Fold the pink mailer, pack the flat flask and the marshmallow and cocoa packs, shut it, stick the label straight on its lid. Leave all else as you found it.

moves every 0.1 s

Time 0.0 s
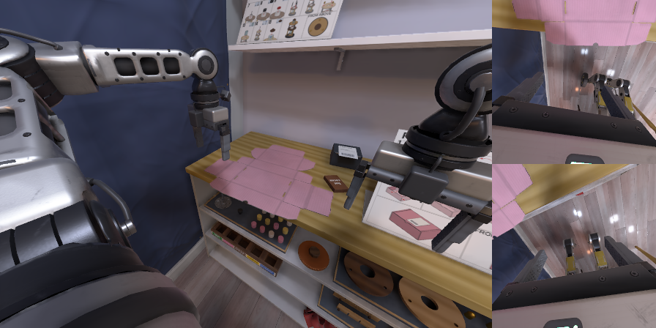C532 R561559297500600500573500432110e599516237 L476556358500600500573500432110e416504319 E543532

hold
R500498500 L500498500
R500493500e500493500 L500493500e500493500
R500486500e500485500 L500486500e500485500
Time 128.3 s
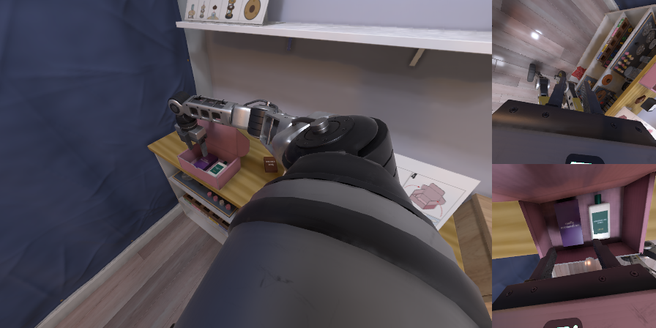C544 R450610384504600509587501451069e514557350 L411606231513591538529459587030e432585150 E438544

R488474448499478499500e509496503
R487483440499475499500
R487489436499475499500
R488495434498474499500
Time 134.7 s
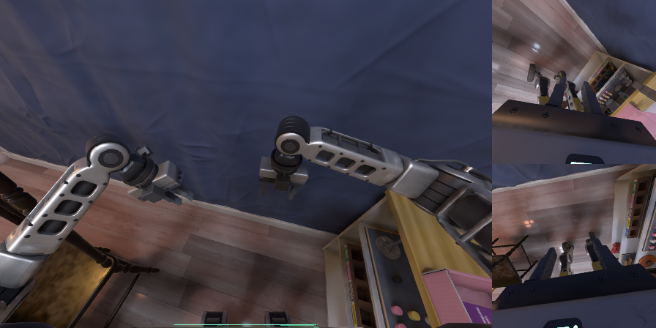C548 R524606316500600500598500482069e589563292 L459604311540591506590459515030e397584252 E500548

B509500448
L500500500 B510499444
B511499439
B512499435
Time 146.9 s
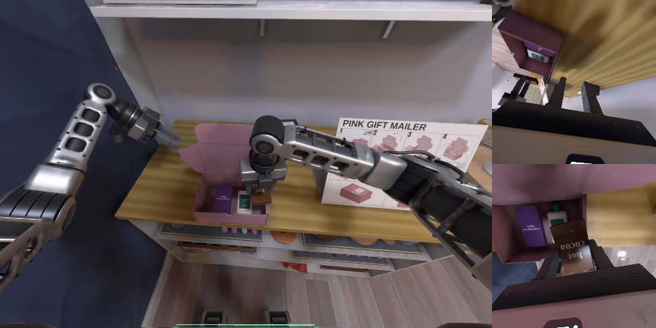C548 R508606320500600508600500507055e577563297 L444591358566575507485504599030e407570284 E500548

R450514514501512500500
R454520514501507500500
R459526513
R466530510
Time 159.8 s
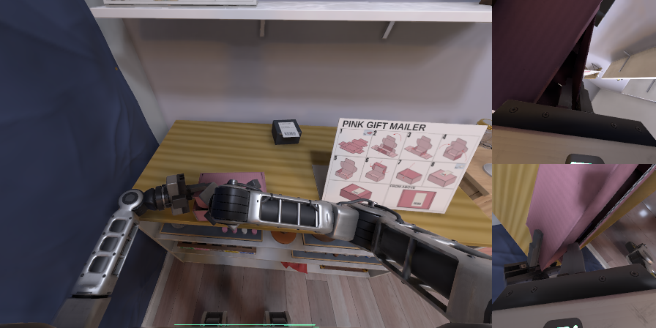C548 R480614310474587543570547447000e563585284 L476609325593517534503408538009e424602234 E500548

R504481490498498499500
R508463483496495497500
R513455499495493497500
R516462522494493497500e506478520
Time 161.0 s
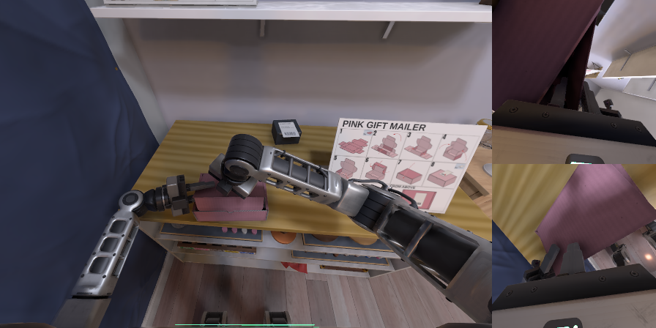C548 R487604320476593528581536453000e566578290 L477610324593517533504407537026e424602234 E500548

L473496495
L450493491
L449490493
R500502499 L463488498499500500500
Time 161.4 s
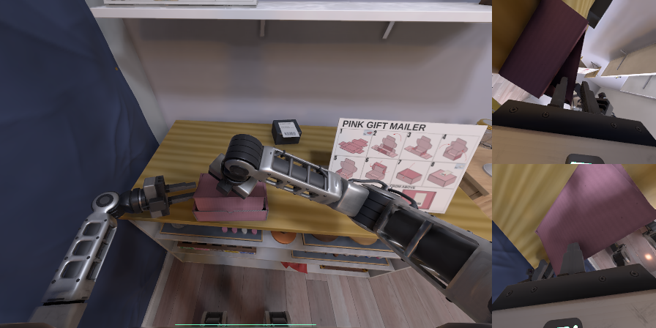C548 R487604320476593528581535453000e566578290 L461607322593517533504407537026e417599232 E500548

R500509497 L475488506497499500500
R500517494 L482487513495497500500
R500520494 L487488518494496500500
R500519495 L490490520493496501500
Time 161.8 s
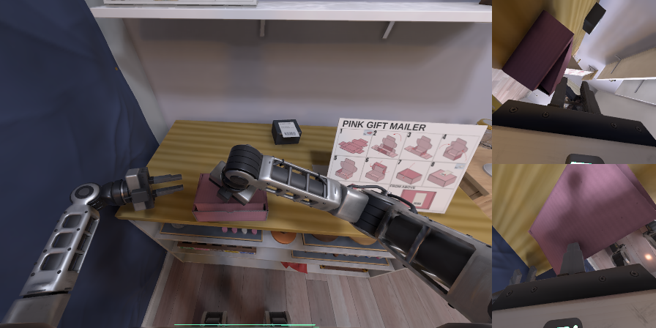C548 R486609318476593528581535453000e567580288 L453603326592519535502409542026e411597236 E500548

R501517497 L494492522493497501500
R501515498 L497494524494497500500
R500512499 L500496526494496500500
R499510500 L502497524494496500500
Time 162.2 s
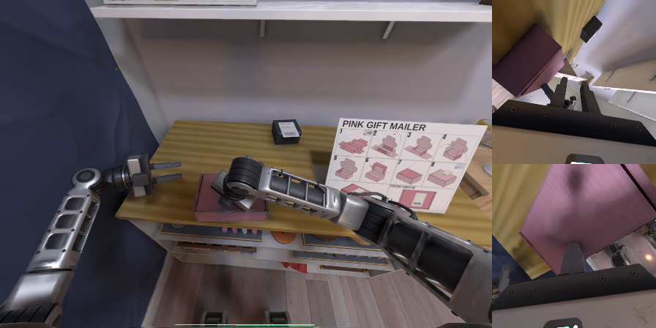C548 R487616317476593528581535453000e568582285 L451599337590523538500414552026e410595245 E500548

R500507500 L501498515
R500505500 L501499505
hold
hold
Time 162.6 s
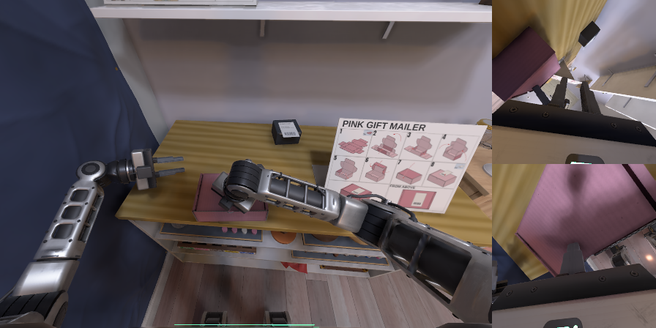C548 R486618317476593529581536453000e568583285 L451599341589524539499416554026e410594248 E500548

L500500500499500500500
hold
hold
R505487502501500502500e508494504
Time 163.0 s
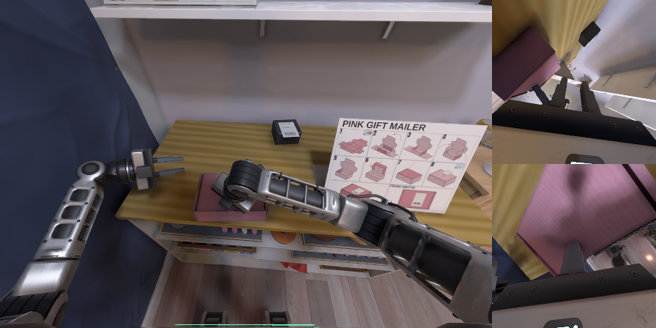C548 R486618317476593529581536453000e568583285 L451599340589525539500416555026e410594248 E500548

R511473506502499504500
R517468518504499508500 L500500500
R520474527505498511500
R523482536506498514500
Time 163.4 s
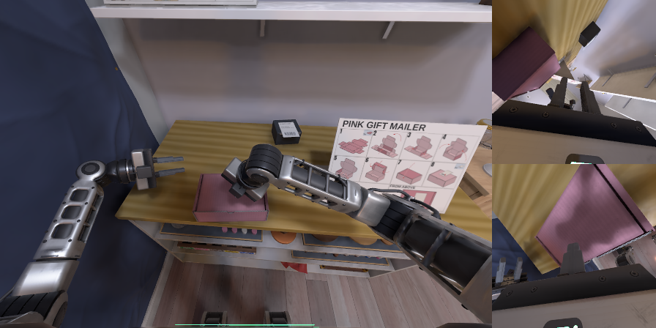C548 R492608322468589532578544455000e578579285 L451599340589525538499416555026e410594248 E500548

R523490541507497516530
R523496543508497518500
R523498543509497519500
R522500542509497519500e524496485
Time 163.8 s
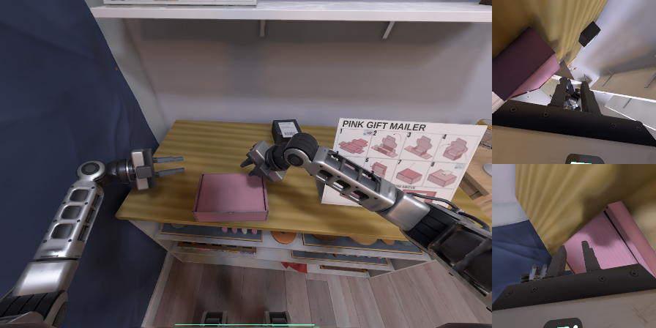C548 R503604341444572540564569466030e591578278 L451599340589525539500416555026e410594248 E500548

R521500541509497520500
R520501539509497519500
R518501535509498518500
R511501522506499511500
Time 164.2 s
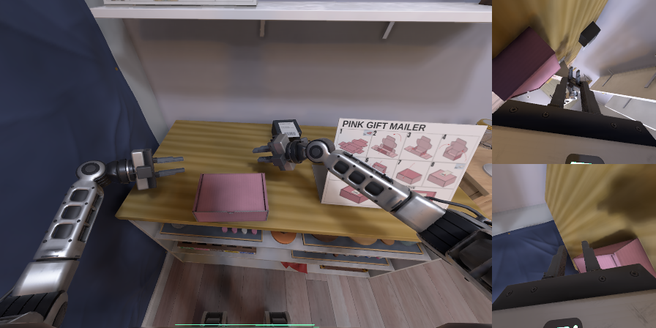C548 R511604357425549545543587478030e596578275 L451599340589525539500416555026e410594248 E500548

hold
R499498500
hold
hold
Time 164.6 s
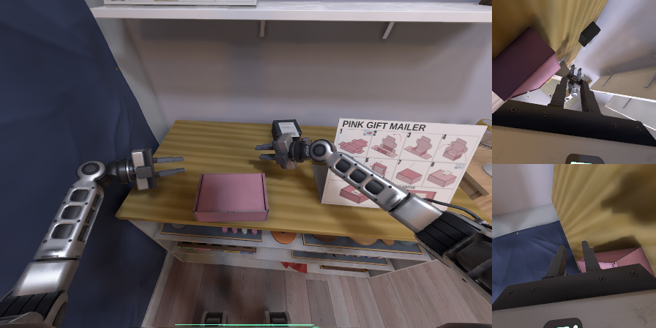C548 R513604359423545545540589480030e595578275 L451599340589525539500416555026e410594248 E500548

hold
R499500501500500501500
R499499504501501502500
R499497509503504504500e498502500
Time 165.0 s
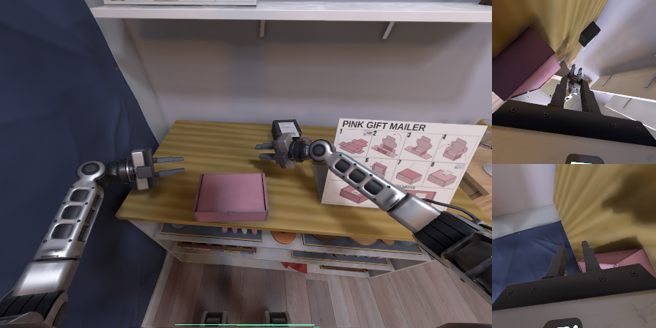C548 R512604361423543547538590480030e595579275 L451599340589525539500416555026e410594248 E500548

R500494515505507507500e497503500
R502493521507510510500e495504500
R505492527509514511500e493506499
R511492531509518511500e491507499
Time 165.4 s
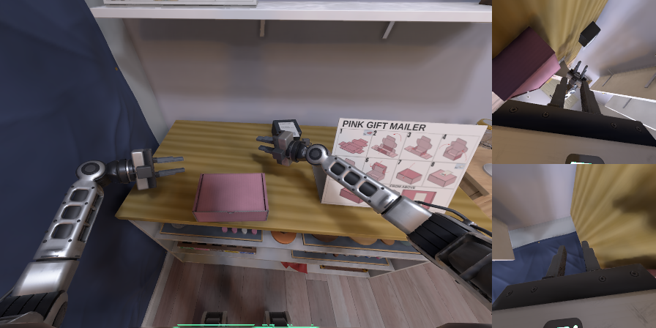C548 R514601370427526564522596486030e593580275 L451599340589525539500416555026e410594248 E500548

R518493533510521512500e489508499
R526497534510523511500e489508499
R533502531509526509500e488509499
R540506527508528507500e489509498
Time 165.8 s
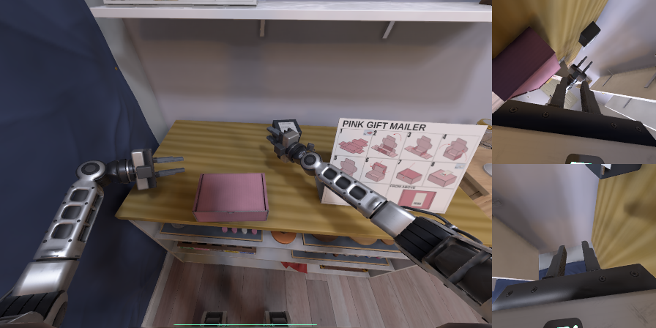C548 R525600384452507587504600495030e588584274 L451599340589525539500416555026e410594248 E500548

R543509521506528505500e488508498
R544513516504528503500e489507498
R542515509503526502500e489506499
R537516503502522500500e491506498
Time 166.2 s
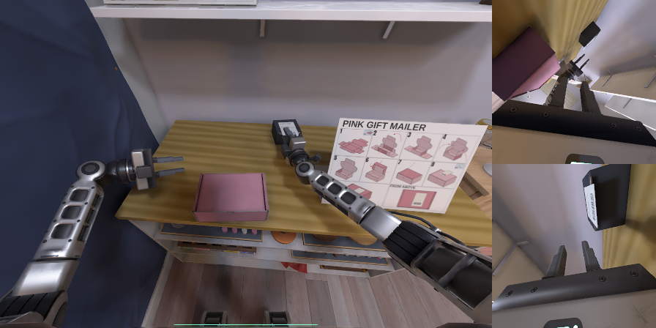C548 R544605389488500599499600500030e583587273 L451599340589525539500416555026e410594248 E500548

R531513500501518499500e493504498
R523510499500514499500e494503499
R513506499499508500500
hold
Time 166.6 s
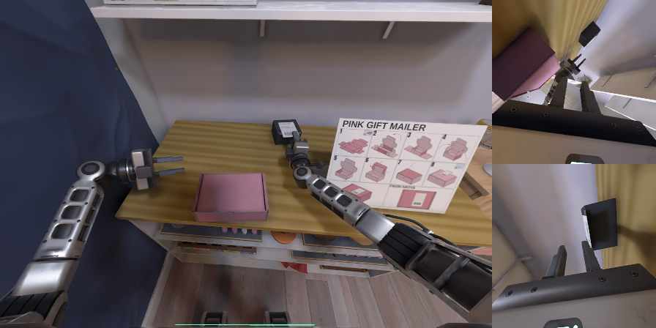C548 R552609389505500600500600500030e581588273 L451599340589525539500416555026e410594248 E500548

R501500500500501500500
hold
hold
R501516507
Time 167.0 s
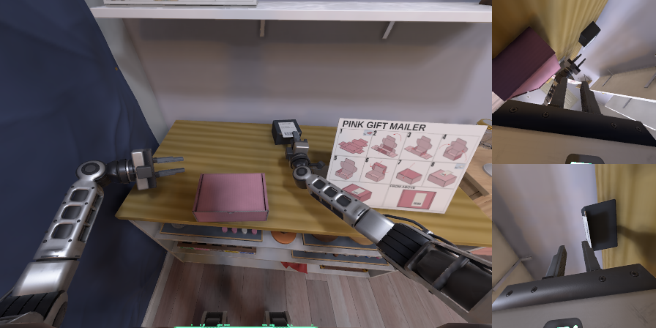C548 R552610389506500600500600500030e581588273 L451599340589525539500416555026e410594248 E500548

R501530514501499500500
R500524521
R500509524
R501501521
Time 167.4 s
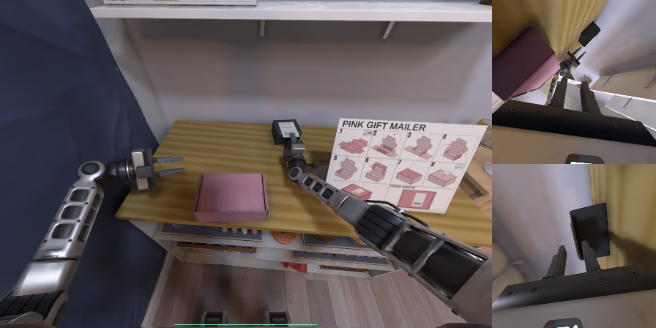C548 R552618398505499600500600501030e571585282 L451599340589525539500416555026e410594248 E500548

R501501515
R501500509
R500500503
hold
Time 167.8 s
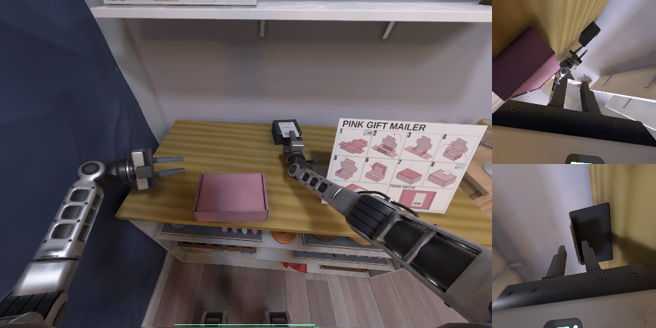C548 R553618401505499600500600501030e567582286 L451599340589525539500416555026e410594248 E500548

R500501500499500500470
hold
R501500500
hold
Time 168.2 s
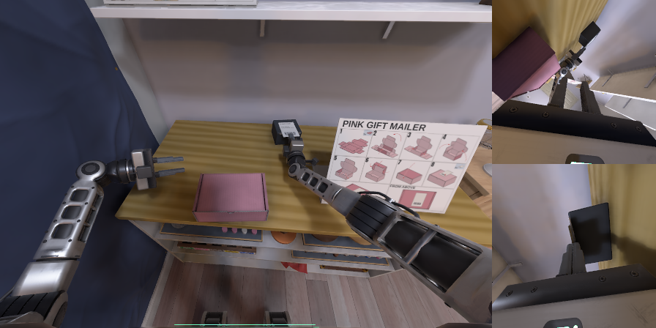C548 R553618401504500600500600500000e567582286 L451599340589525539500416555026e410594248 E500548

hold
R501496500495501500500
R501489500491501499500
R502479500491500499500e519506488
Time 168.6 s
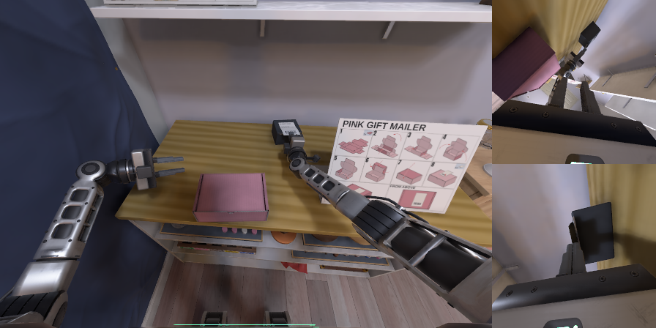C548 R553615401505508600501600492000e570584283 L451599340589525538500416555026e410594248 E500548

R501474499493500499500e518503492
R498470499498500500500
R499472500502500500500
R500482500
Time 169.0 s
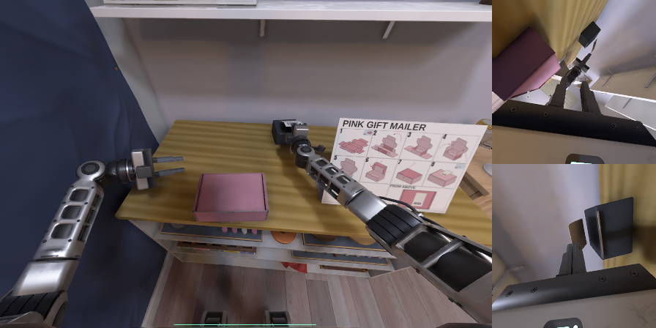C548 R553603401505510599501599490000e577584281 L451598340589525538499416555026e410594248 E500548

hold
hold
hold
R488497483
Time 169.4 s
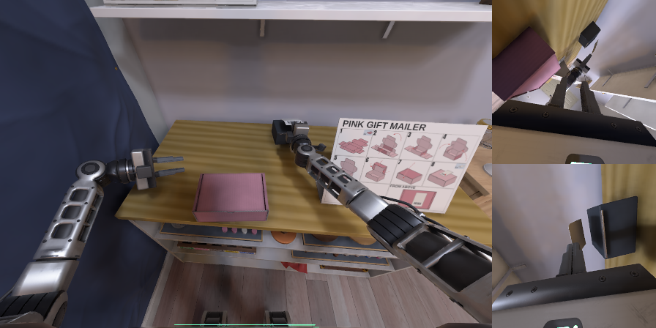C548 R552602401505510599501599490000e577584281 L451598340589525538500416555026e410594248 E500548

R477495466501501500500
R470495455
R470494457501501500500
R481496472e504504490
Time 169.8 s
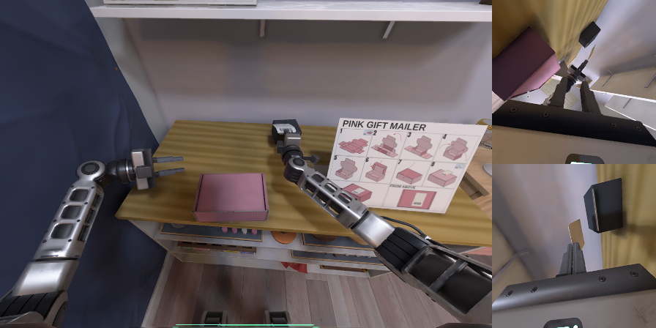C548 R541600385506509599501600491000e579590271 L451598340589525538500416555026e410594248 E500548

R493498490e508495503
Re509491509 L500501500500500500510
R491499487500501500500 L505501500504505509500
R476496466 L512500500511514521500
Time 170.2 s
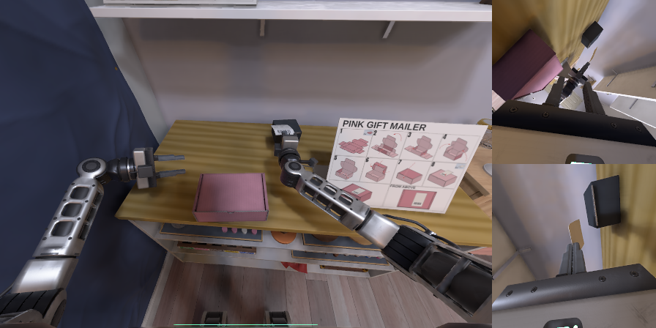C548 R537599378507509599501600491000e582588272 L453599340588531535510414551036e409594249 E500548

R464497450501501500500 L518500501515520530500
R463497446 L521501501515521532500
R462499446501501500500 L523502500515520532500
R462500446501502500500 L524502499516521532500
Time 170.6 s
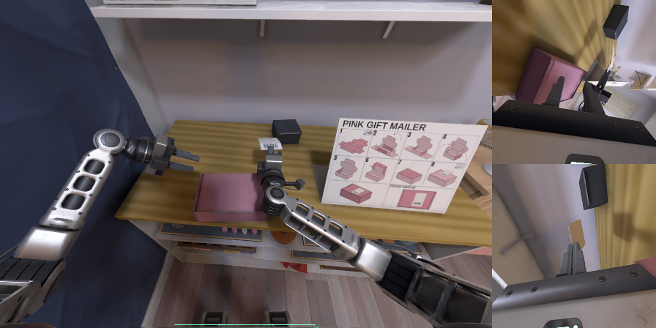C548 R523598359508508599500600492000e577596262 L461599341577560521555420525036e405587261 E500548

R462503446e477514477 L525502499516521532500
R463504447501501500500e477512478 L525502500515521532500
R464505449501501500500e475511478 L526502499515521532500
R466507451501502500500e475509481 L525503499515520532500
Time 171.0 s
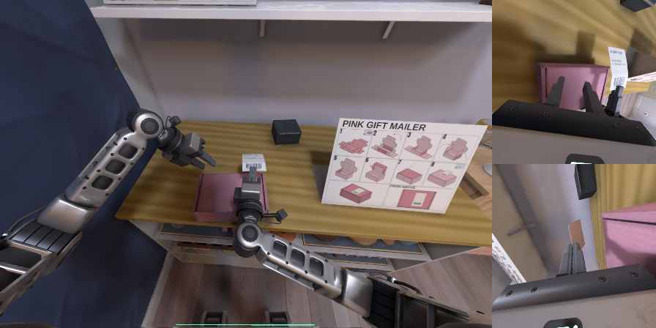C548 R507600336510507599500600493000e567601252 L471600340548586519588454487036e408581274 E500548

R467507455e479504494 L523503498516520532500
R470507458501501500500e482500506 L522503499516521531500
R479510470498501500500e487498512 L524506499511516523500
R491517486493500500500e494498508 L530512499505507511500
